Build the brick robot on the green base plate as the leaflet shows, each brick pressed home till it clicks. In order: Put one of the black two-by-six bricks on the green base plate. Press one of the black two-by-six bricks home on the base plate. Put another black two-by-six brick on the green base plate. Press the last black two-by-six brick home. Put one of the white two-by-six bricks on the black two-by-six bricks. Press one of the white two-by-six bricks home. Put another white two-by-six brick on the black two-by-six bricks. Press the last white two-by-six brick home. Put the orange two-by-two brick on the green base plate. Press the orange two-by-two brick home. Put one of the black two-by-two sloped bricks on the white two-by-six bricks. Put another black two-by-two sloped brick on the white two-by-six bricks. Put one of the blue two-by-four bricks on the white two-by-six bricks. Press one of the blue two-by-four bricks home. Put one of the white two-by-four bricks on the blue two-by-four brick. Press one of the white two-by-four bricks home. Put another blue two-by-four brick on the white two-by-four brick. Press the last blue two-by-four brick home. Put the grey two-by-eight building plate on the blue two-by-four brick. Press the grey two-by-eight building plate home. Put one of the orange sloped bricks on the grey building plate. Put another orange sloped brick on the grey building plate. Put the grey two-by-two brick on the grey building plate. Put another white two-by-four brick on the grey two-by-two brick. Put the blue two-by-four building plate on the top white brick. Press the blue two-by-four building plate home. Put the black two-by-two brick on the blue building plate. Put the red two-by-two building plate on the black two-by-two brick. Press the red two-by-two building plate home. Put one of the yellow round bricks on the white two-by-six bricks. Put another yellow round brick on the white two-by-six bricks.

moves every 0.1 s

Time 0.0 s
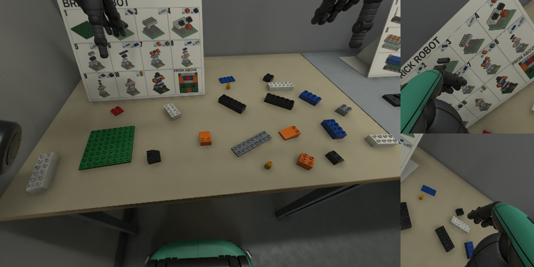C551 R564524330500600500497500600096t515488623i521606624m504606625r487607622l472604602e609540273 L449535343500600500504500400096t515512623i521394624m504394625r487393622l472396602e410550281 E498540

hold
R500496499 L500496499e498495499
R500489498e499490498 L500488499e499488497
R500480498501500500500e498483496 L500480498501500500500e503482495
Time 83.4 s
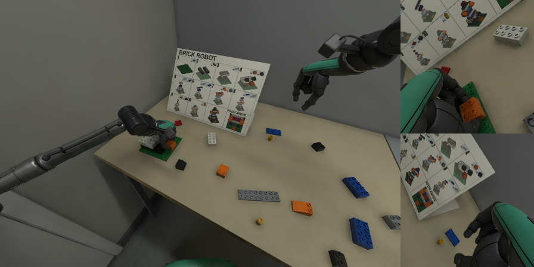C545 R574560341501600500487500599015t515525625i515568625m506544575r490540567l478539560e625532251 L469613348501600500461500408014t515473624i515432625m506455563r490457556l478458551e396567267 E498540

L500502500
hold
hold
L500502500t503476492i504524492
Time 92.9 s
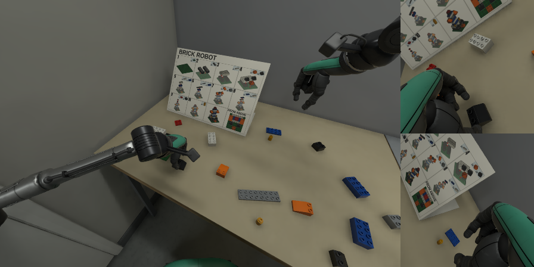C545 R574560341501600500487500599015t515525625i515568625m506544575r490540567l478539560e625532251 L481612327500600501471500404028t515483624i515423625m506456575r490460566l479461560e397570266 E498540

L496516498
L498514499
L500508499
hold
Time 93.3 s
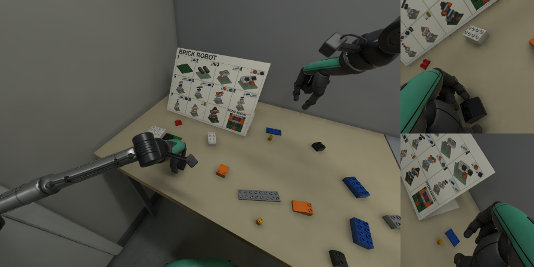C545 R574560341501600500487500599015t515525625i515568625m506544575r490540567l478539560e625532251 L481617327499600500470500404028t515483624i515423625m506456575r490460566l479461560e397571264 E498540

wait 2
Lt500497500i500502500
Lt500491500i500507500
L500500500t500488500i500511500
Lt500489500i500511500
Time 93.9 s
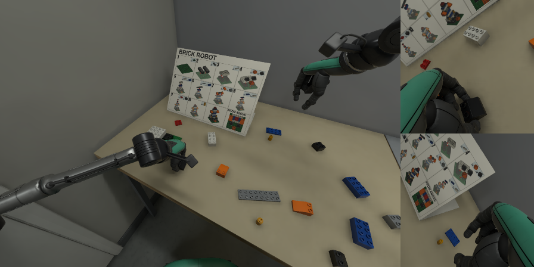C545 R574560341501600500487500599015t515525625i515568625m506544575r490540567l478539560e625532251 L481617327499600500470500404016t515474624i515430625m506456574r490460566l479461560e397571264 E498540

Lt500498500i500505500
Lt501494498i501507498m500500498r500500499l500500498
Lt502484495i503515495m500500497r500500497
Lt502477492i503521493m500500497l501500497
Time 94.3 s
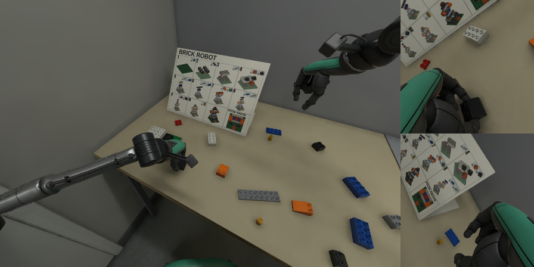C545 R574560341501600500487500599015t515525625i515568625m506544575r490540567l478539560e625532251 L481617327499600500470500404014t515473624i516432625m506456572r490460564l478461558e397571264 E498540

Lt502478493m500500497r500500497
Lt502477493i502522493m500500497r500500497l501499497
L500497500m500500497r500500497
L499488501m500500497r500500497l500500498
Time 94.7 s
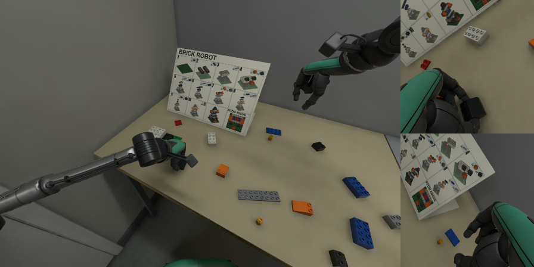C545 R574560341501600500487500599015t515525625i515568625m506544575r490540567l478539560e625532251 L481616327499600500470500404013t515473624i515432625m506456569r490460561l479460555e397571264 E498540

L496479503500501500500i504522493m500500497r500500497l500500498
L489477509500502500500
L481478515500503500500m500500497r500499498l500499498
L474481520500503500500
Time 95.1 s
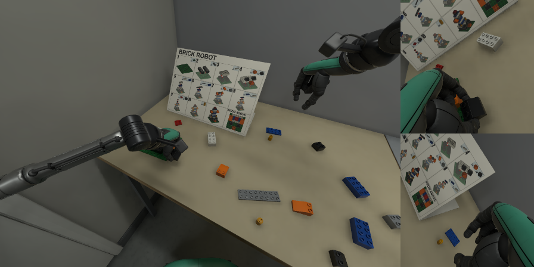C545 R574560341501600500487500599015t515525625i515568625m506544575r490540567l478539560e625532251 L474606332499600500467500406013t515473624i516432625m506456565r491459558l479459553e394567265 E498540

L471483523500504500500
L471486523500504500500m500499498r499499498l500499498
L473491521500503500500e491487496
L478500518500503500500e493491497
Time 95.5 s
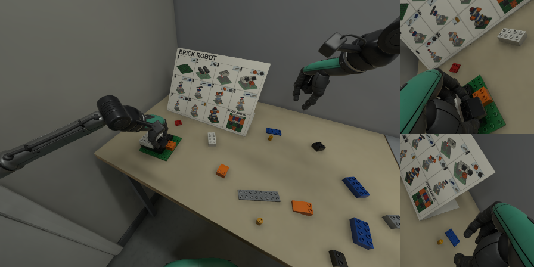C545 R574560341501600500487500599015t515525625i515568625m506544575r490540567l478539560e625532251 L462601341499600500462500407014t515472624i516432625m506455563r490458556l478458551e389561263 E498540

L483508513500503500500r500498499
L490507507
hold
hold
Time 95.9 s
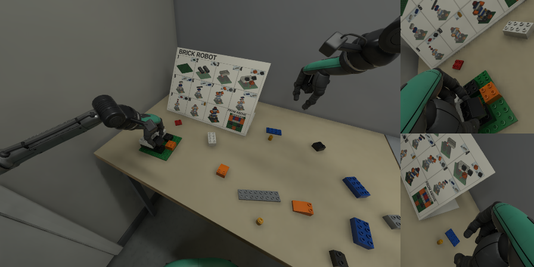C545 R574560341501600500487500599015t515525625i515568625m506544575r490540567l478539560e625532251 L459603344499600499460499408014t515472624i516432625m506455563r490457555l478458551e388560262 E498540

hold
hold
L500506499501498501500
L500511498501497501500
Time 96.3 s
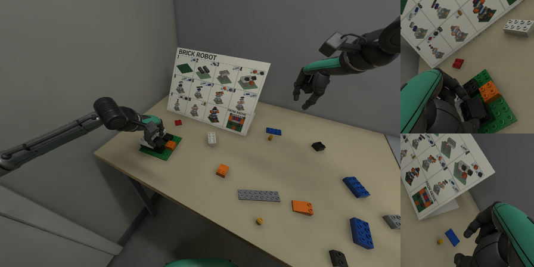C545 R574560341501600500487500599015t515525625i515568625m506544575r490540567l478539560e625532251 L459605344498600500462500408014t515472624i516432625m506455563r490457555l478458551e388560262 E498540

L499512499
L498510500
L498507501
L498505501
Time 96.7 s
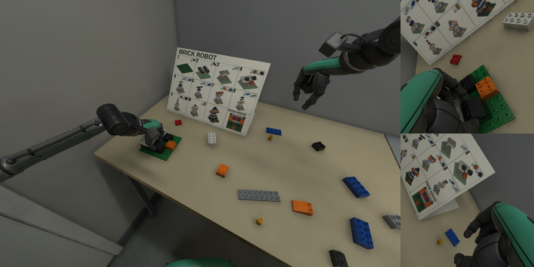C545 R574560341501600500487500599015t515525625i515568625m506544575r490540567l478539560e625532251 L458609344498600500463500407014t515472624i516432625m506455563r490457555l478458551e388562261 E498540

hold
hold
R500500500 Lt503476492i503524492
L500503499t503475491
L500505499i503525491
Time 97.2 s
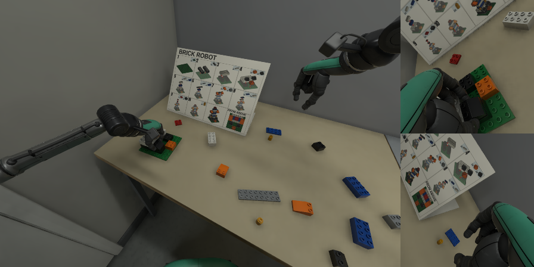C545 R574560341501600500487500599015t515525625i515568625m506544575r490540567l478539560e625532251 L458610344498600501463500407013t515472624i515432625m506455563r490457555l478458551e388562261 E498540

L500507499
L500509500
L499511500
L499511500
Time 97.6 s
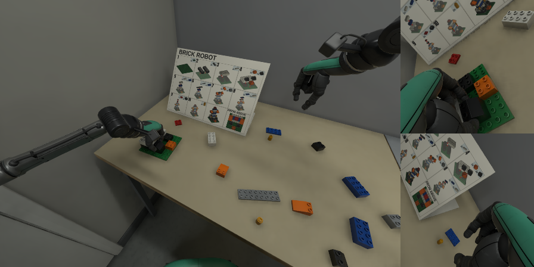C545 R574560341501600500487500599015t515525625i515568625m506544575r490540567l478539560e625532251 L458611344499600501462501407014t514473624i515433625m506455563r490457555l478458551e389563261 E498540

L499513499
L500501501500500500500
L499500500
hold
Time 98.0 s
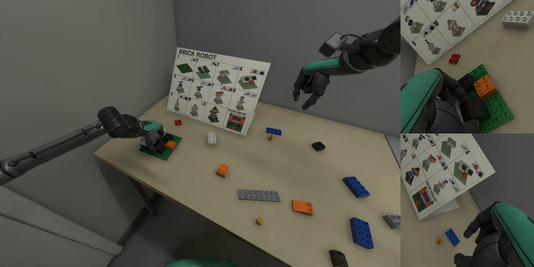C545 R574560341501600500487500599015t515525625i515568625m506544575r490540567l478539560e625532250 L458611344499600502462501407014t515473624i515433624m506455563r490457555l478458551e388563260 E498540

hold
hold
hold
Lt503475492i504523493
L499501499499499501500t501488497i502511497
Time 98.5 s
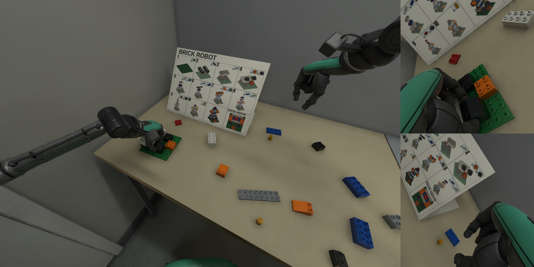C545 R574560341501600500487500599015t515525625i515568625m506544575r490540567l478539560e625532251 L458611344499600502462501407014t515473624i515432625m506455563r490457555l478458551e388563261 E498540

Lt500501500i500499500
hold
Lt500502500i500499500
L500500500t500502500i500499500
Lt500502500i500499500
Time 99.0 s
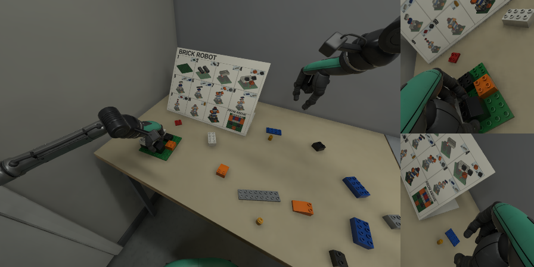C545 R574560341501600500487500599015t515525625i515568625m506544575r490540567l478539560e625532251 L458611344498600501463500407018t515475624i515429625m506455563r490457555l478458551e389563261 E498540

Lt500502500
L500498500
L500490500
L500478500t500501500m500500501
